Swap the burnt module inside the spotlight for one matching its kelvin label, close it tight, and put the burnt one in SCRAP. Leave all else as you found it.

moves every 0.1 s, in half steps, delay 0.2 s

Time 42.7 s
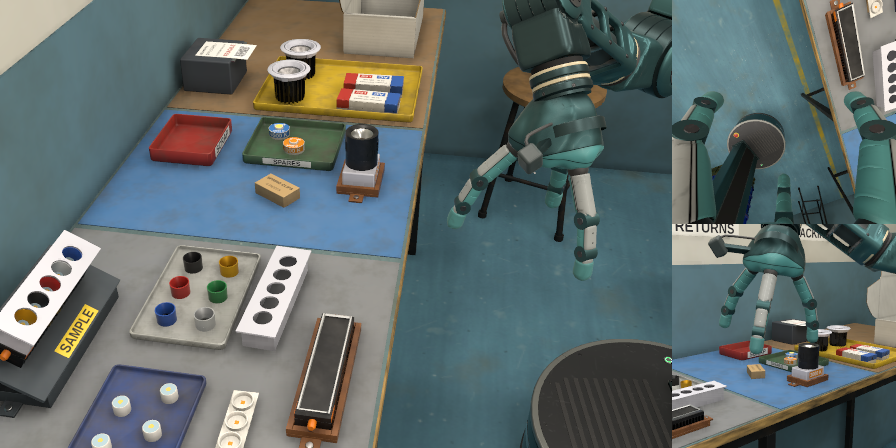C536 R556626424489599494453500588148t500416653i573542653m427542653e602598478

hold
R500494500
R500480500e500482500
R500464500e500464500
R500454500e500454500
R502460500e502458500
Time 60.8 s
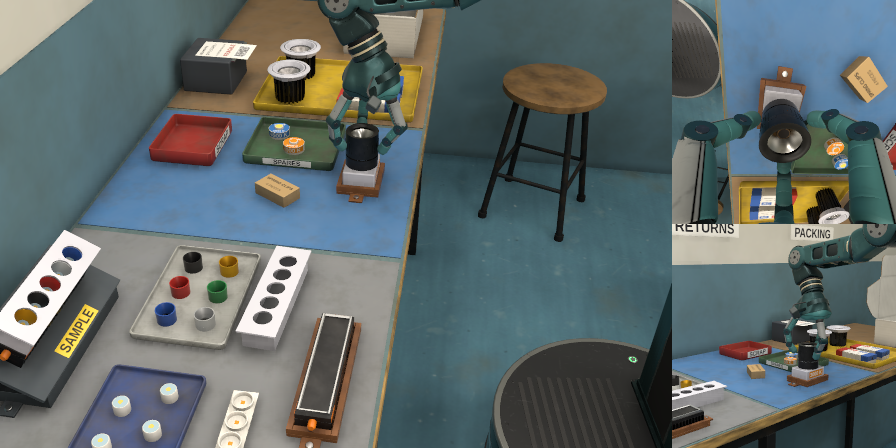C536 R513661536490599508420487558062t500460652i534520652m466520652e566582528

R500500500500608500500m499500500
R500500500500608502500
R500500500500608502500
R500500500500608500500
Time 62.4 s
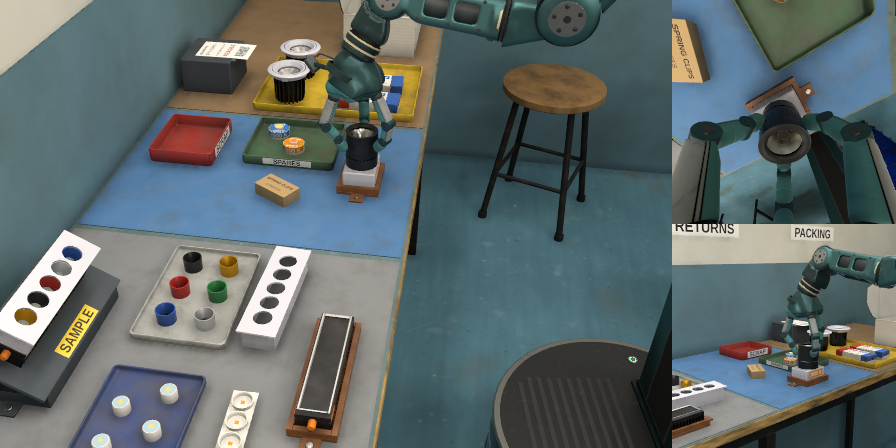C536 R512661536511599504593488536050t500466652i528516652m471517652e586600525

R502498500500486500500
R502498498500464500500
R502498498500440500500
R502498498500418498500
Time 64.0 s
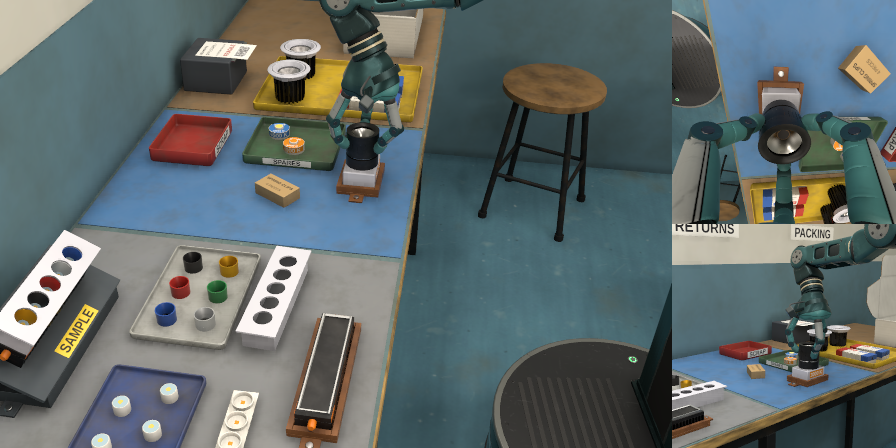C536 R513661536490599506415488552049t500467651i528516651m471517652e566582529

R500498502500394500500
R500498500502394500500
R500498500502394502500
R498500500500394502500
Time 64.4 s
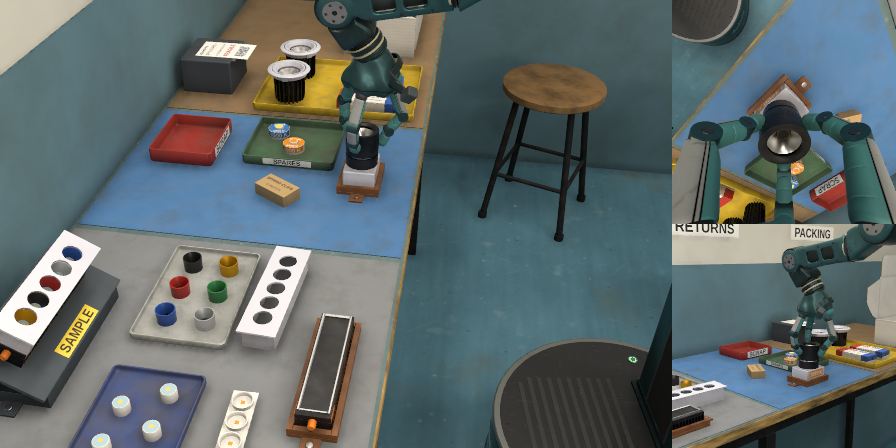C536 R513661536488599498401488488049t500467651i528516651m471517652e564580525

R498498502500394500500
R498498500502394500500
R500500500500392500500
R500500500500392500500
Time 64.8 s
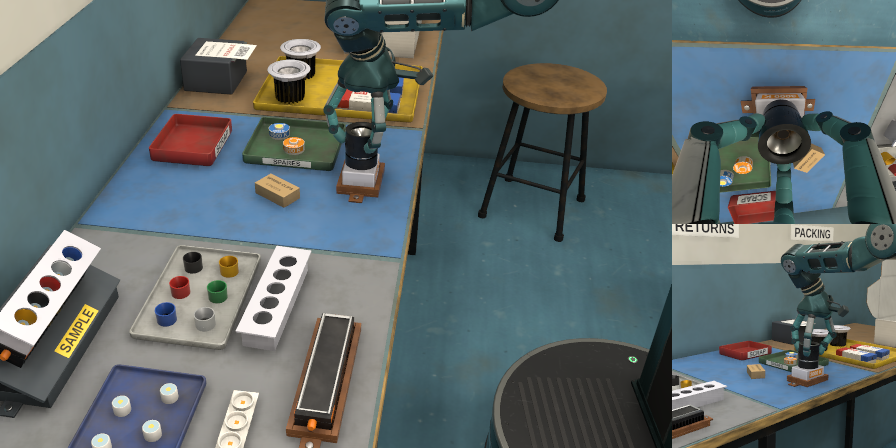C536 R513660536494599490445488417049t500467651i528516651m471517652e570587521

R500498500500394502500
R500500498500394502500i468480481m533479481
R500500500500396500500i468480481m533479481
R500498500500408500500i468480481m533479481
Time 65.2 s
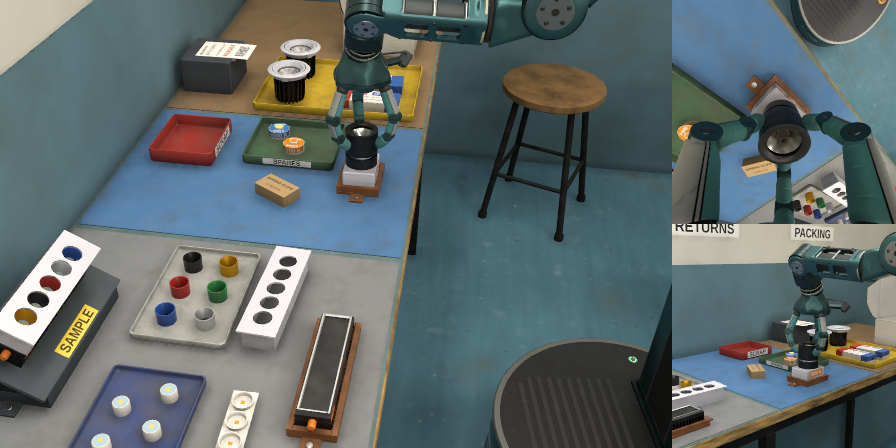C536 R512661536502599488518488402049t500467651i528516651m471517652e579595519

R500498500500426500500i468480481m533479481
R500498500500452500500i468480481m533479481
R500496500500474500500i468480481m533479481
R500488500i468480481m533479481
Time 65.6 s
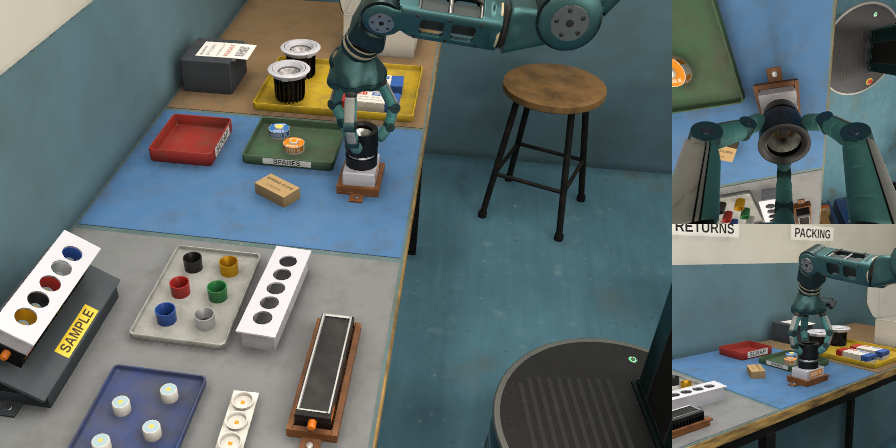C536 R512660536509599492571488431049t500467651i528516651m471517652e585600520

R502484500i468480481m533479481
R502488500i468480481m533479481
Ri468480481m533479481
Ri468480481m533479481
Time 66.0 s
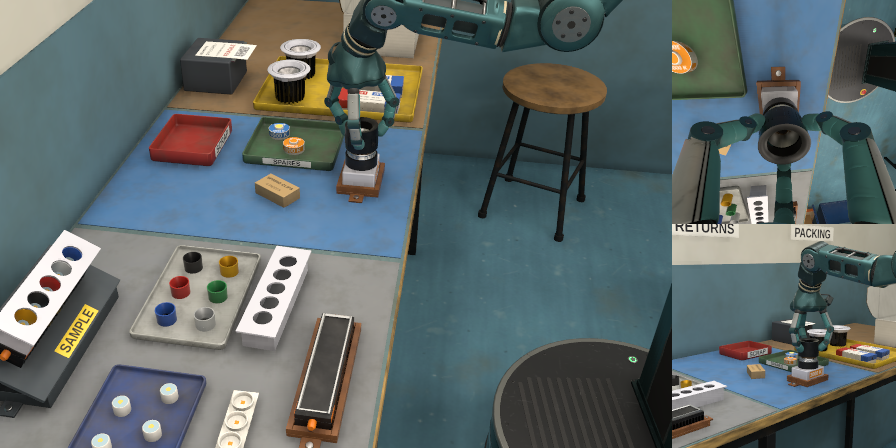C536 R512658536509599493576488436049t500467651i528516651m471517652e586600520

Ri468480481m533479481
Ri468480481m533479481
Ri468480481m533479481
Ri468480481m533479481
Ri468480481m532479481
Ri468480481m532479481
Ri468480481m532479481
Ri468480481m532479481
R500496500i468480481m532479481
R500478500i468480481m532479481
R500458500i468480481m532479481
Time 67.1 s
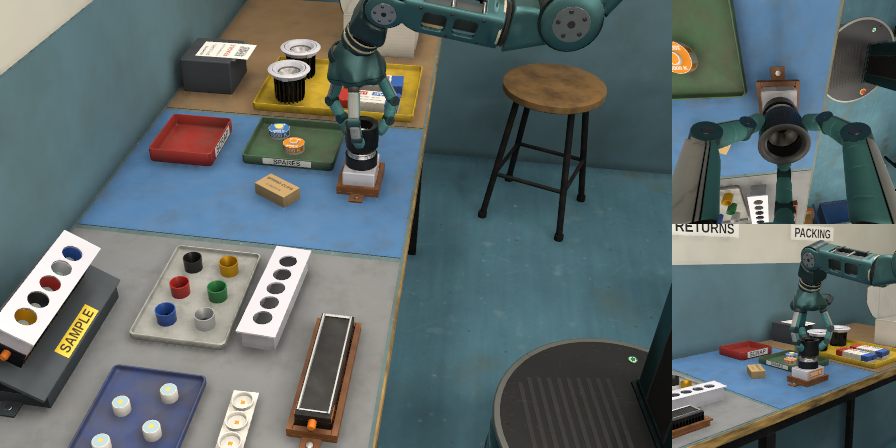C536 R512658536509599493575488436049t500467651i528516651m471517651e586600520

R500450500500500504500i468480481m532479481
R504452504501498508500i468480481m532479481
R512466517504498517500i468480481m532479481
R519482532506496525500i468480481m532478481
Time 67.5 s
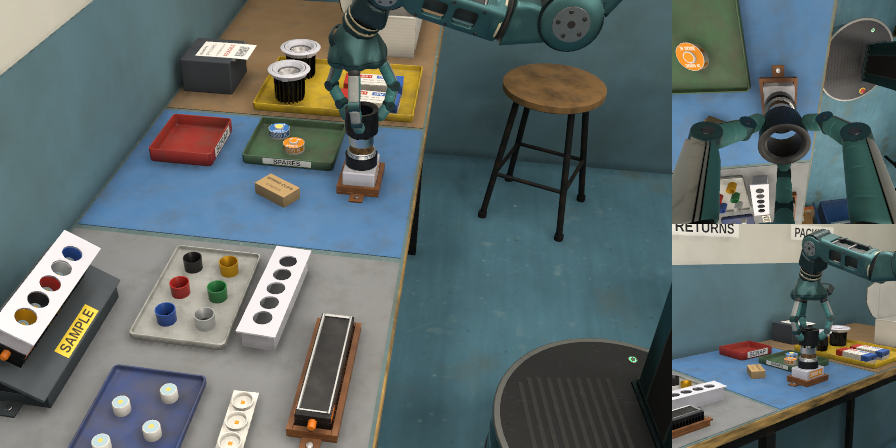C536 R512650536507599493576490436049t500467651i528516651m471517651e586600520

R531506551508496525500i468480481m532478481
R537526568508496521500i468480481m532478481
R539548574506494505500i468480481m532478481
R533562570499494488500i468480481m532478481
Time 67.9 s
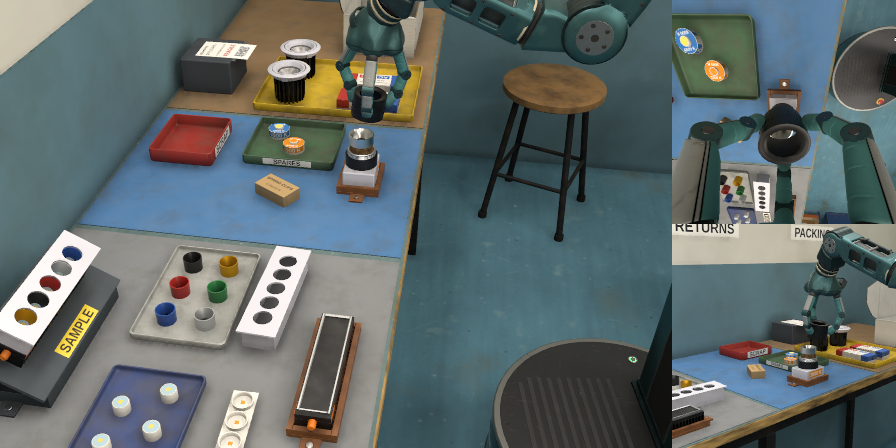C536 R516647542494600497578503437049t500467651i528516651m471517652e596606521

R526578561494496475500i468480481m532478481
R519586550493498473500i468480481m532478481
R515582534494498479500i468480481m532478481
R508566519495498487500t500527488i468480481m532478481
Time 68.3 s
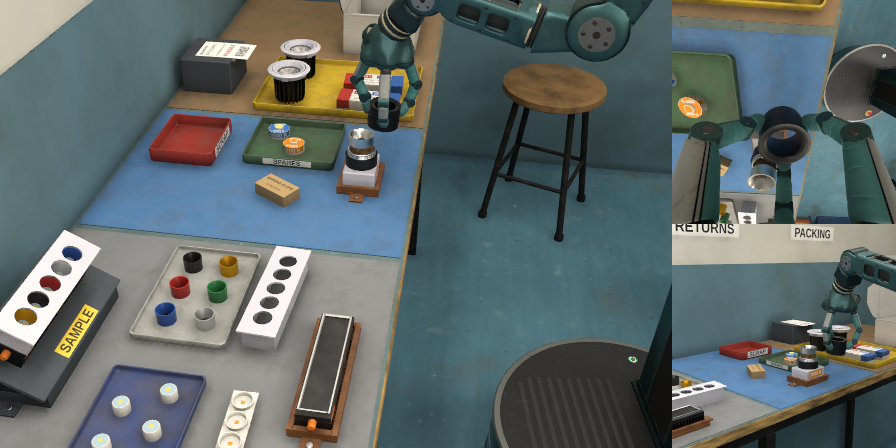C536 R524662558501600495580496440049t500467651i528516651m471517652e600607526

R505548507i469480481m532478481
R502532500t500521492i475484488m525483487
R500520498t500507498i491494497m509494497
R498508500t500499500i500500501m500500501
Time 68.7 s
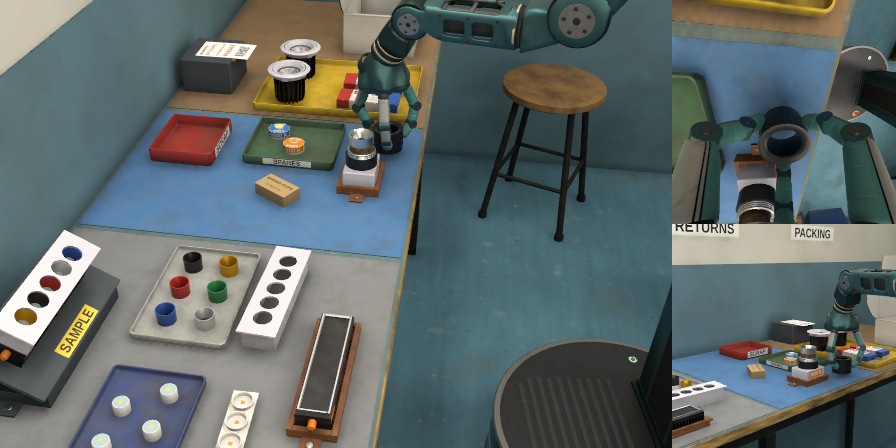C536 R526675562510599492580487442049t500467651i528516651m471517652e594603530

Rt500499500i501500500m499500500
Rt500498500i501501500m499501500
Ri501501499m499501499
Rt500495500i506503500m495503500
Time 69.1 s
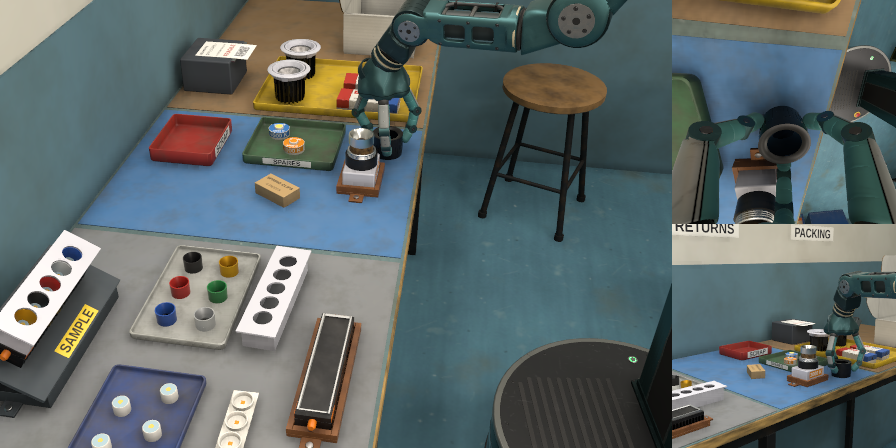C536 R525676562509599493580488441054t500464652i530517652m469518652e594603530

Rt500494500i506504500m495503500
Rt500496501i504502501m497502501
Rt500496501i504502501m496502501
hold
Ri502501500m498501500
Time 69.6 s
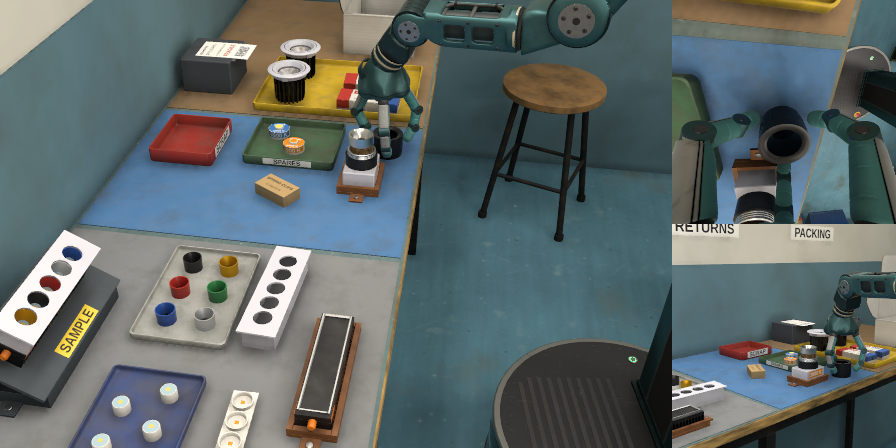C536 R526676561509599493580488441067t500458652i536521653m464521653e594603530

R500496500
R500476500
R500454500t500503500i498499500m503498500
R502438498503500506500t500505499i494497499m506497499
R503434494505498515500t500513497i483490495m517490495
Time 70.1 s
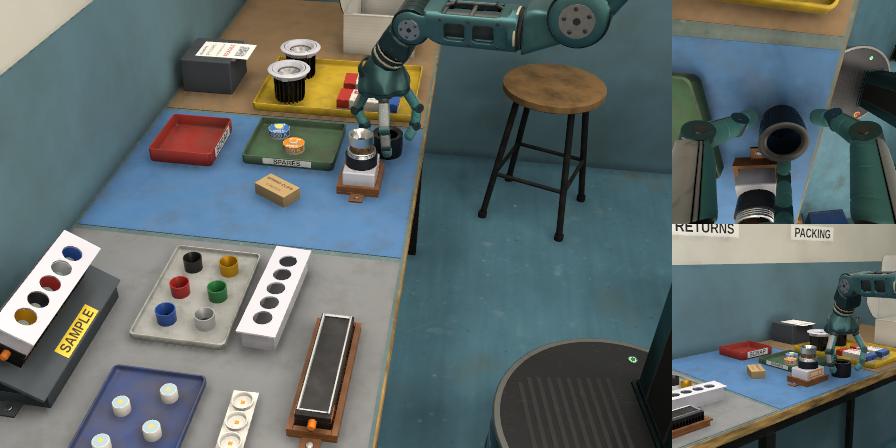C536 R525675562509599493580488441070t500456653i537522653m462522653e594603530

R501438486508496525500t500504499i495497499m505497499
R500446480509494533500t500497501i504502501m496502501
R498458476510494535500
R497464474510496535500
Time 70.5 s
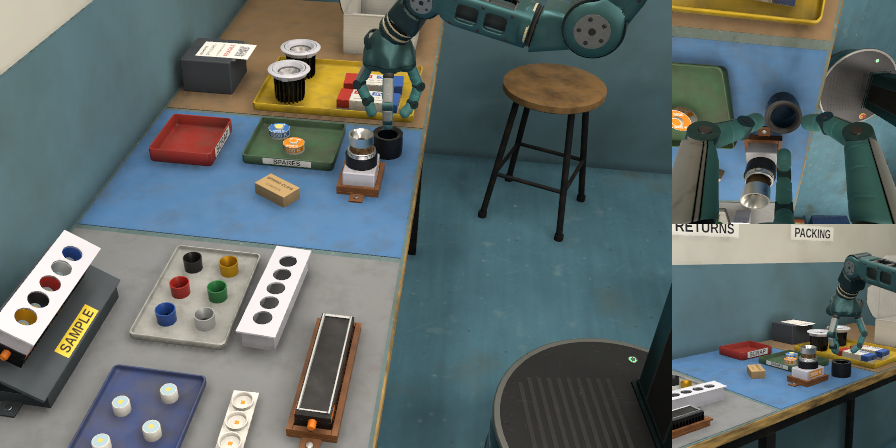C536 R525661561499600496582499442047t500466651i526515650m474515650e601607527

R495470469510496535500
R495474465510496535500
R494478461510494535500
R493478453509494533500
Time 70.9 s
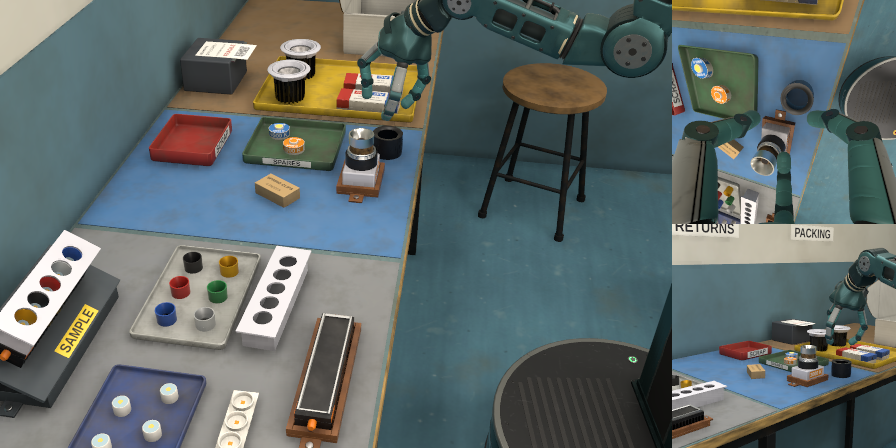C536 R524654556477597503581521446063t500460652i534520652m466520652e614612520

R488480436505496527500
R483486426504498519500
R483498434
R487506452
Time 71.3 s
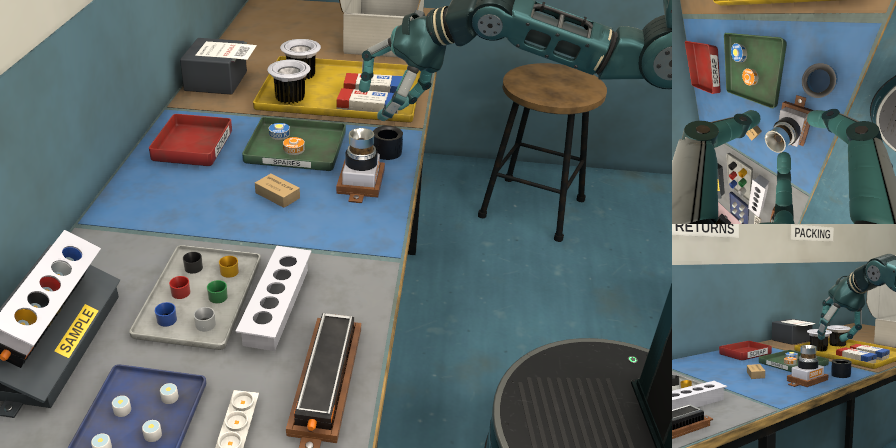C536 R522648545452588509575545451064t500460652i535520652m465520652e626613515

R492506475
hold
hold
hold
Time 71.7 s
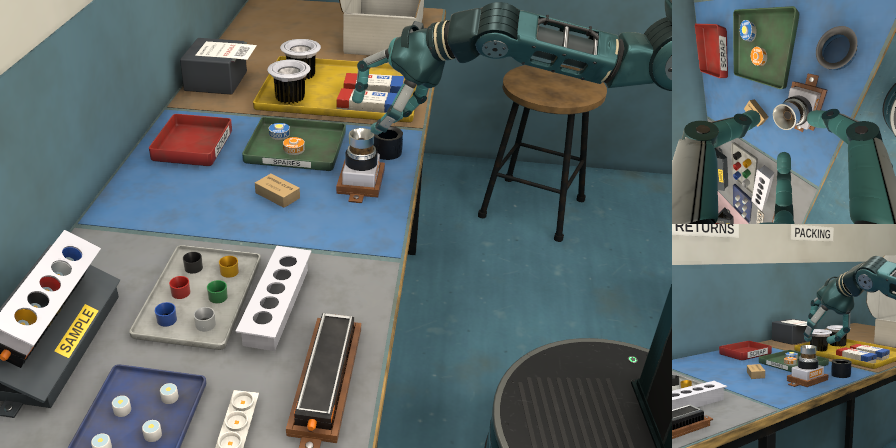C536 R519648535449586510573549452064t500460652i535520652m465520652e626613515

hold
hold
hold
R494502501499500492500t500505500i496498500m504498500
R488504503498500484500
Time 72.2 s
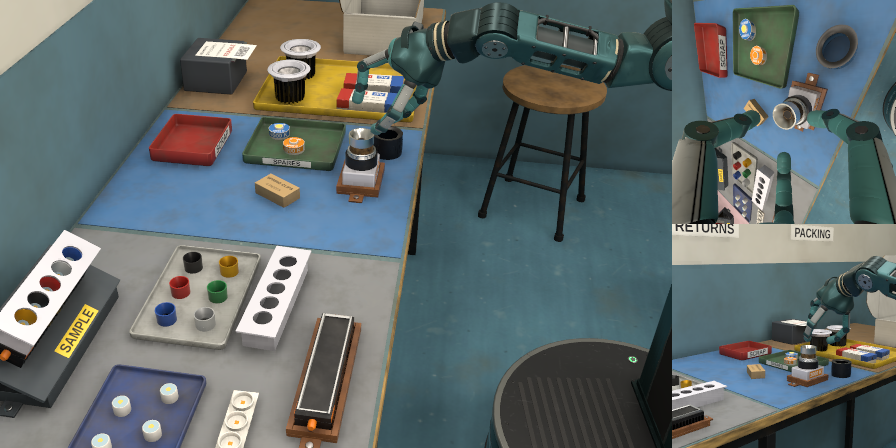C536 R519648535449586509573549452064t500460652i535520652m465520652e626613515

R479506504494500475500t500505500i496498500m504498500
R476510504495500469500t500502500
R476512504494500465500t500505499i494496499m507496499
R481512504494500463500t500501500i499499500m501499500
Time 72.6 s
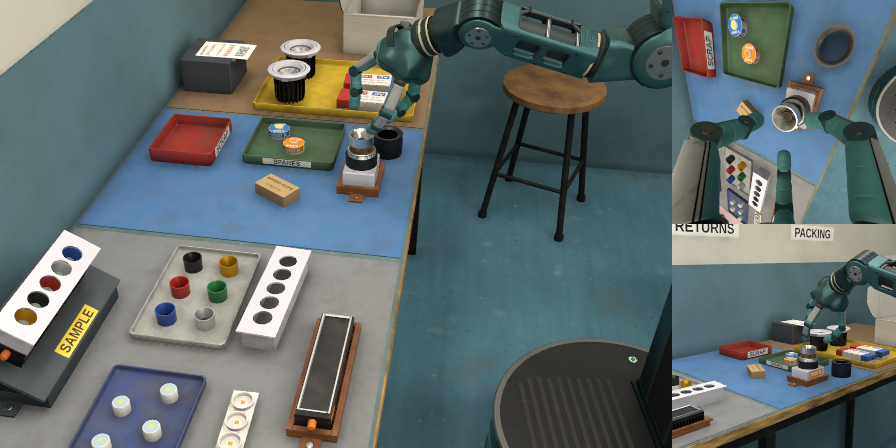C536 R517649535458591508577540451055t500464652i531518652m469518652e620613515

R485512505494500463500t500505499i495497499m506497499
R488514503494500465500t500499501i501501501m498501501
R492516501495500471500
R496516502496500478500
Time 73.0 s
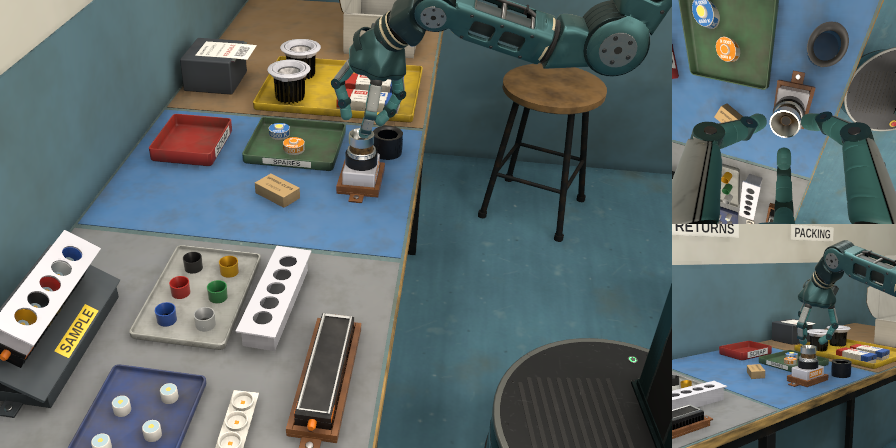C536 R513652536486599503585513450046t500469652i527516652m473515652e603609517

R498522500497500486500t500499500
R500524500t500504500i497498500m503498500
R500518498t500506500i495497500m505497500
R500508500t500506500
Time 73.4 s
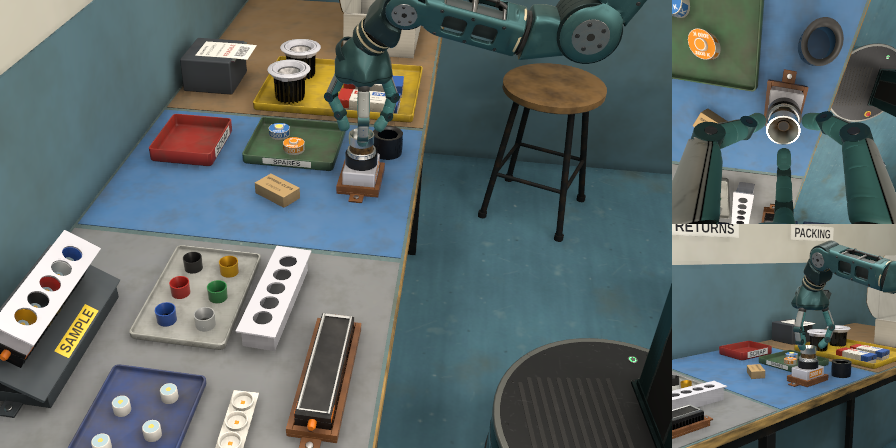C536 R512656536500600500586500449050t500467653i529517653m471517653e593604519

Rt500506500i495497500m505497500
Rt500502499i499499499m502499499
Rt500505498i494497497m507496497
Rt500508496i489494495m511494495
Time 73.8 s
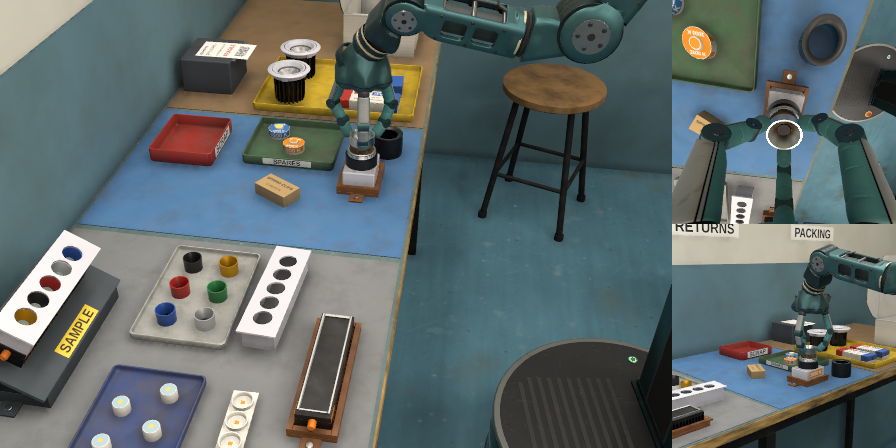C536 R512658536500600500586500449039t500473653i524514653m475514653e593604519

Rt500510496i487493495m513492494
R500496500
R502484498502498504500
R503472494503496510500
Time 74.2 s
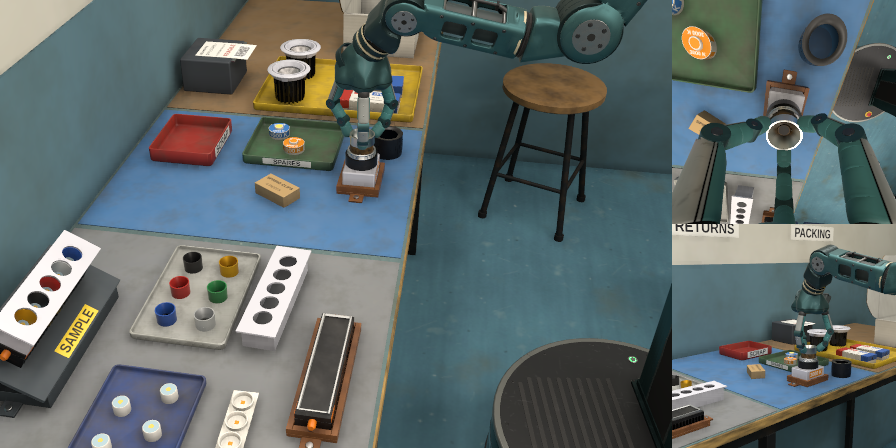C536 R512658536500600500586500449037t500474652i523513652m476514652e593604519

R503474486504496522500
R506484477505494533500
R511494467504492537500
R512502457504490537500
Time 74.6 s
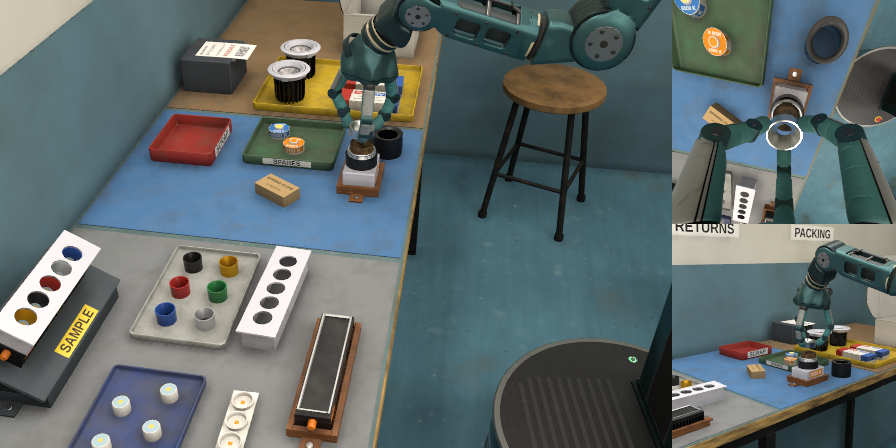C536 R513654534489599502587511452037t500474652i523513652m476514652e598607518

R512516437503486528500
R514530421500484516500
R512542423499484494500
R507550434499486474500
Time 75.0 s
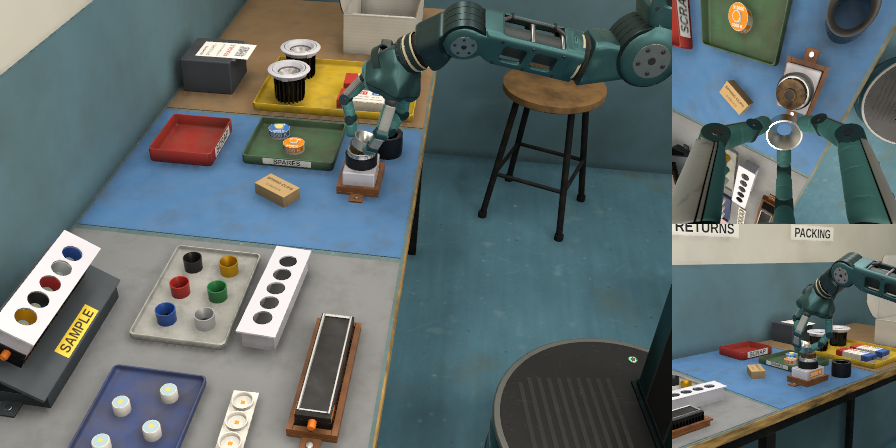C536 R515655523466594503586532460037t500474652i523513652m476514652e613612515

R501550450500488464500
R502552464500490462500
R500556476501494466500
R499558486501494472500
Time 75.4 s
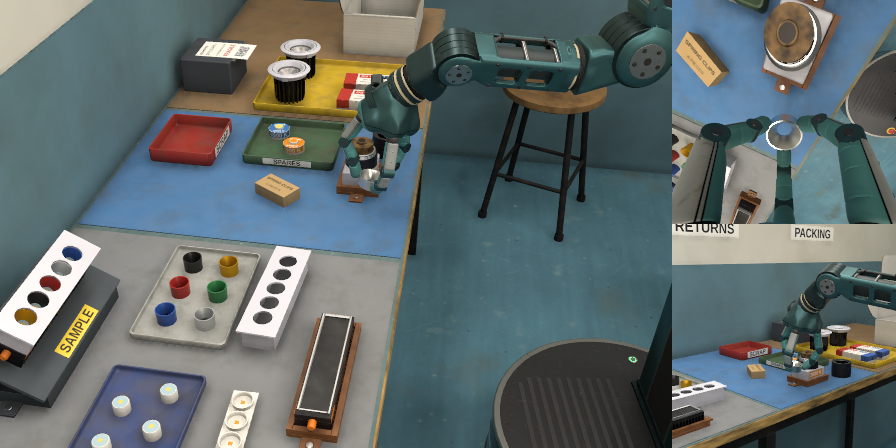C536 R516666510484599500593516468037t500474652i523513652m476514652e610611512

R501550494500496484500
R500536498t500507498i491495497m509495497
R502520500t500502499i497498499m503498499
R500508500t500499500i501500500m499500500
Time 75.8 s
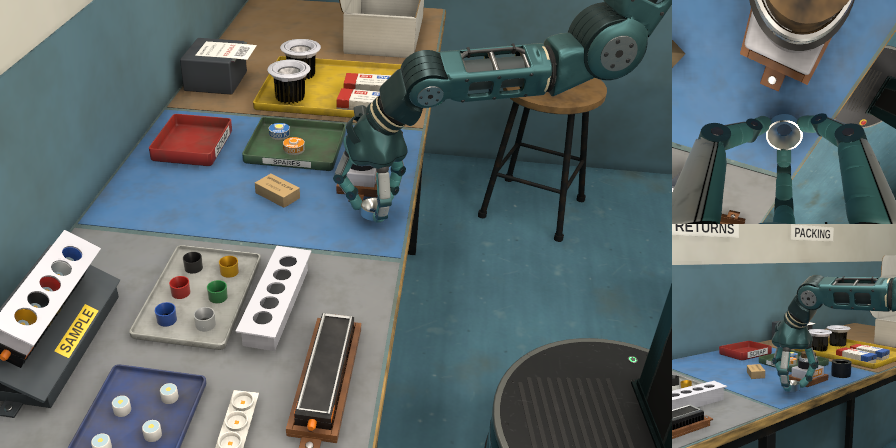C536 R517677508500600500596500472037t500474652i523513652m476514652e598607510

Rt500499500m499501500
Rt500498500i502501500m499501500
Rt500498500i502501500m498501500
Rt500494500i505503500m495503500
Rt500494500i505503500
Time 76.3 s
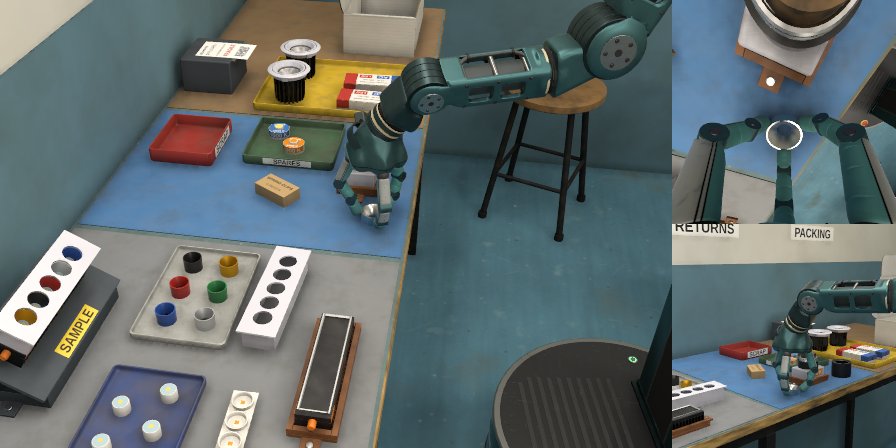C536 R517679508500600500596500471041t500472652i525514652m475515652e598607510

R500496500t500498500i502501500m499501500
R500476500500502502500t500495500i505503500m496503500
R502454502502502504500t500495500m495503500
R503438508503506514500
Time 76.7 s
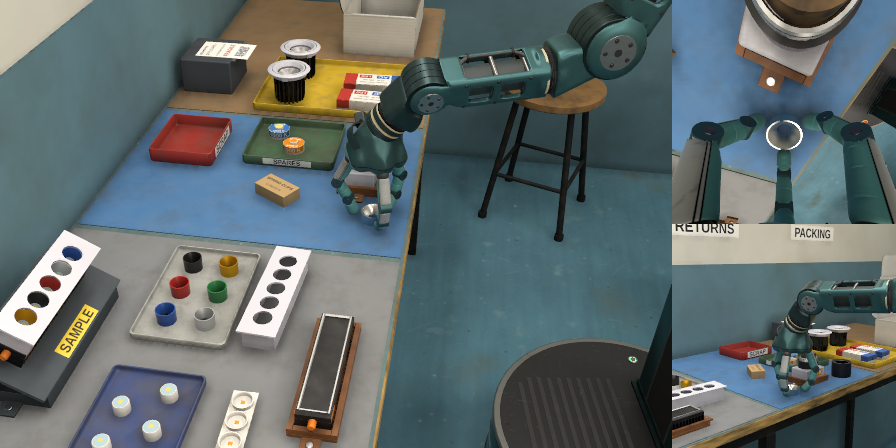C536 R517679508500600500596500471051t500466652i529517652m471517653e598607510

R505432515501510526500i502501500m498501500
R506438521501514532500
R506448525501514532500
R505458531503516534500
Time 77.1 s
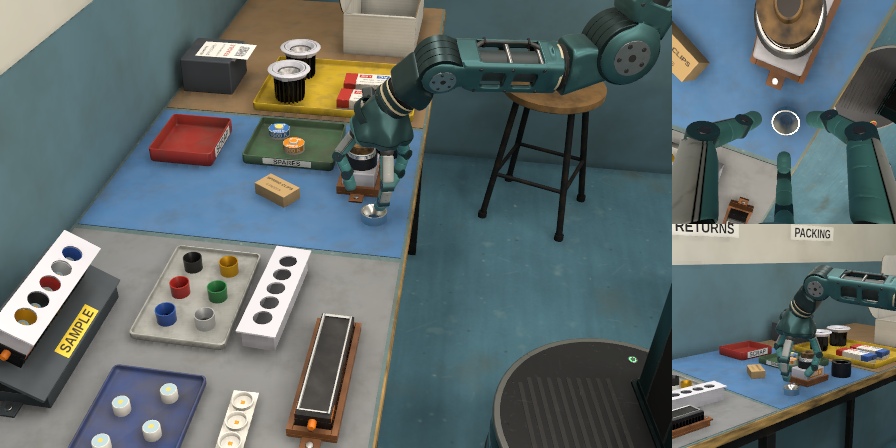C536 R517667509489599501594510467061t500461652i533519652m466520653e605609511

R505464535503516534500
R506470539503514534500
R505472547503514532500
R508476563502510524500
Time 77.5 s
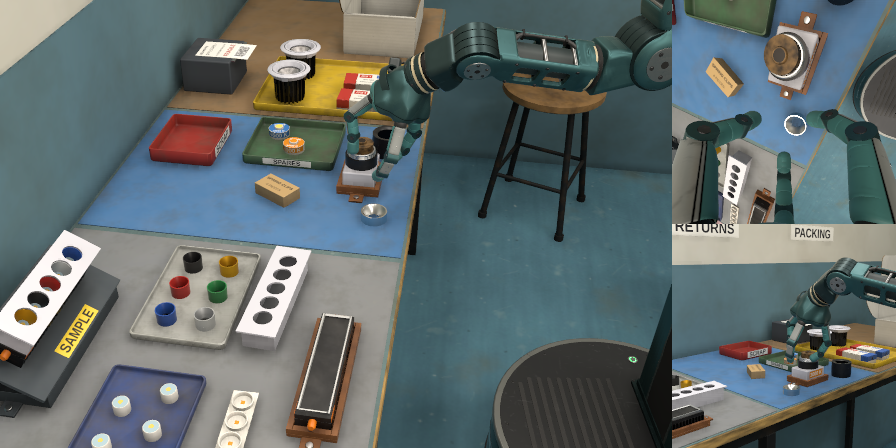C536 R517657515466594505584533458061t500461652i534519652m466520653e617612513

R506482575500506516500
R505494569501504508500
R503504551
R501506526
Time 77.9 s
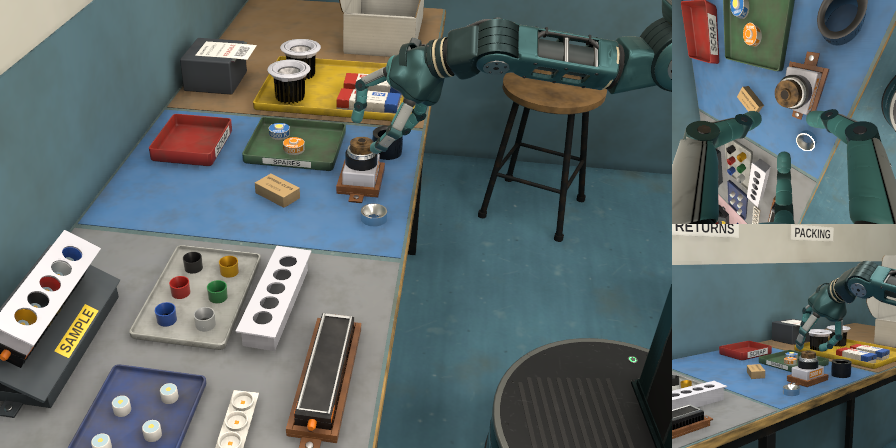C536 R518652528450586508574548452061t500461652i534519652m466520653e626613514

hold
hold
hold
R500500500
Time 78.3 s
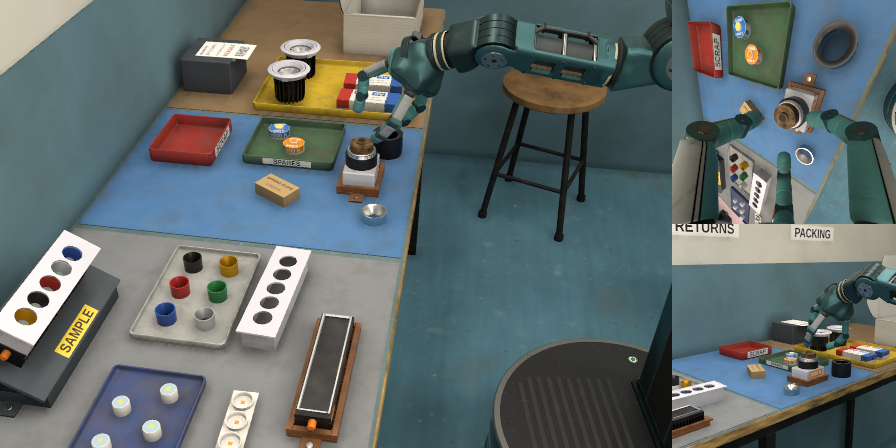C536 R519652535449586509573549452061t500461652i534519652m466520653e627613515

hold
hold
R494502501499500492500t500505500i496498500m505497500
R486504503498500484500
R479506504496500476500t500505500i496498500
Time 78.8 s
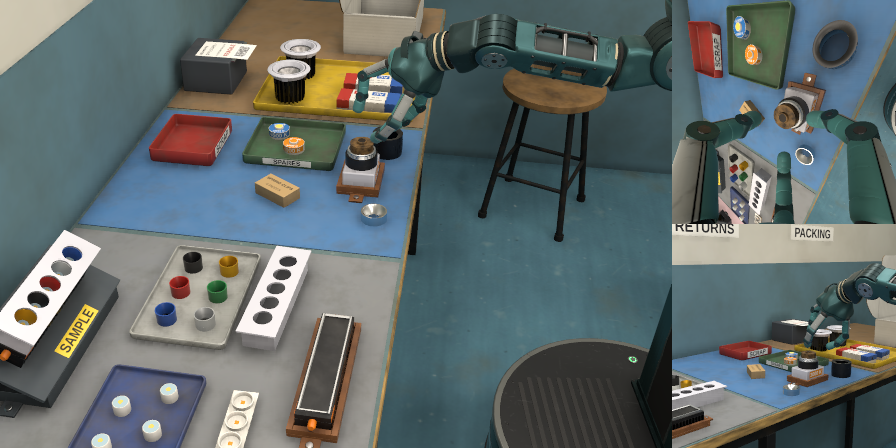C536 R519652535450586509573548452061t500461652i534519652m466520653e627613515

R478508504493500469500t500502500
R478510504494500465500t500506499i493496498m507496498
R479512504494500465500t500501500i498499500m502499500
R484514502494500465500t500505499i493496498m507496498
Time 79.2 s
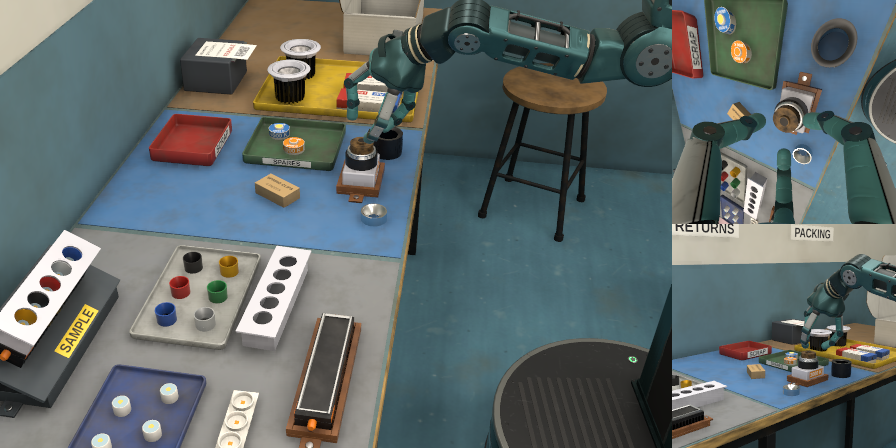C536 R515654535466594506581532450050t500467652i529517652m471517653e616612516

R488514501494500465500t500498501i502501501m498501501
R492514501495500469500
R496514502496500476500
R498520500497500486500t500499500
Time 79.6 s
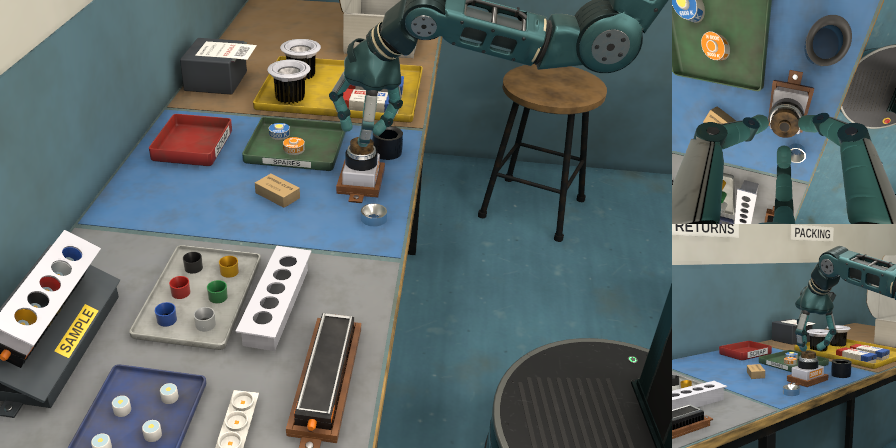C536 R513657536491600502586509449043t500469652i526515652m475514652e600608518

R500524500t500504500i498499500m502499500
R502518500t500506500i496498500m504497500
R500508500
Rt500506500i496498500m504497500
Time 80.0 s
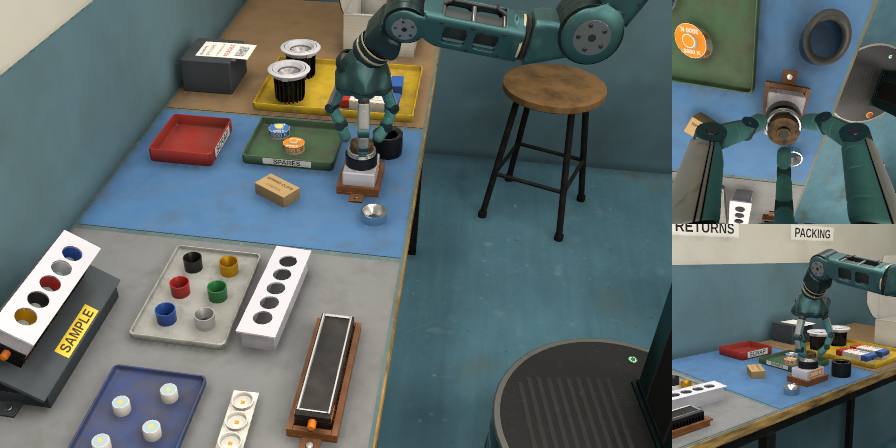C536 R513662536500600500586500449045t500470653i527516652m474515653e593605519

Rt500501500i496498500m504498500
Rt500502499i499499500m502499499
Rt500506497i494496497m507496497
R500498500t500512495i488493494m513493494
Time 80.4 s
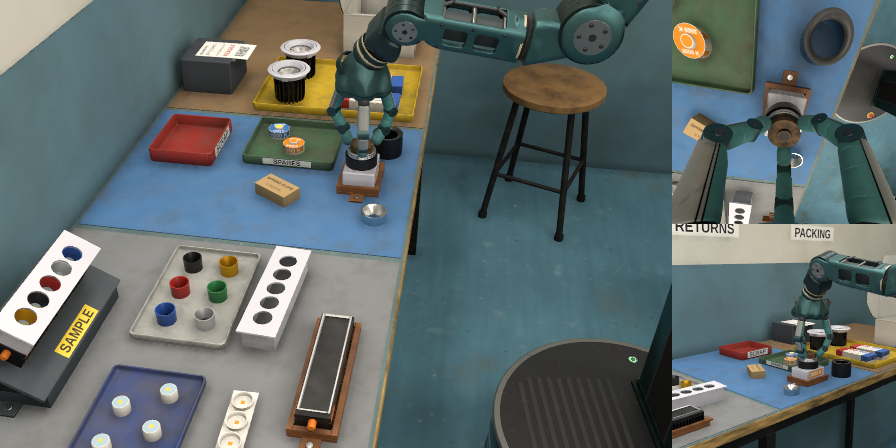C536 R513662536500600500586500449037t500473653i523514653m477513653e593605519

R500484500502498504500t500513495i485492493m516491493
R498470500503498510500
R494468499504496522500t500508497i491495496m511494495
R488474499507494531500i491495497
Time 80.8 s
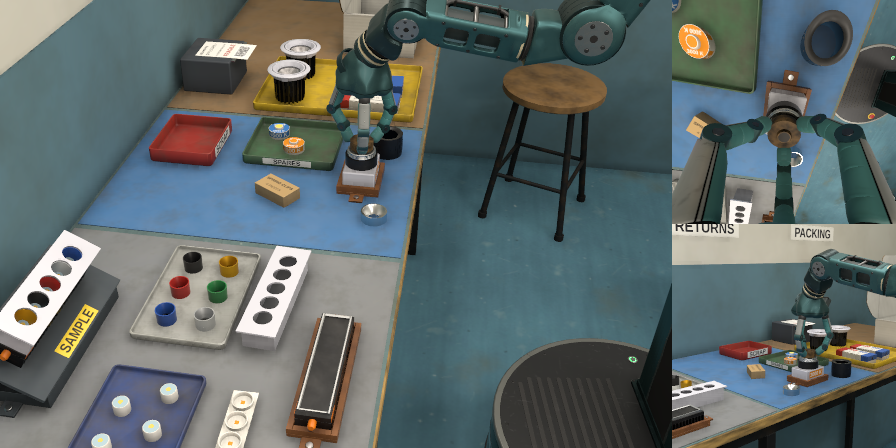C536 R512660536497600501587503450034t500475652i522513652m478513652e594605519

R482482500506494535500
R476488500506494537500
R470494501506494539500
R464498498508492537500
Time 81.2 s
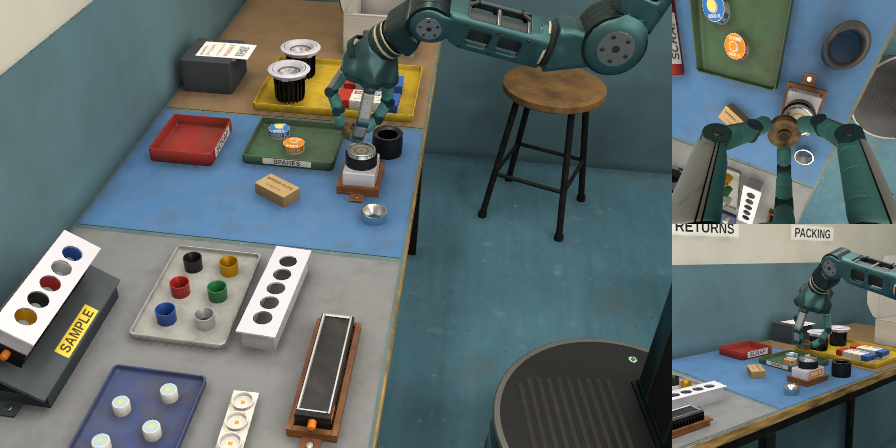C536 R509655536476597504585524454035t500475652i522513652m478513652e602608518

R448506499507494529500
R436516499504496521500
R440524500501498512500
R460530500t500510497i489494496m512493495
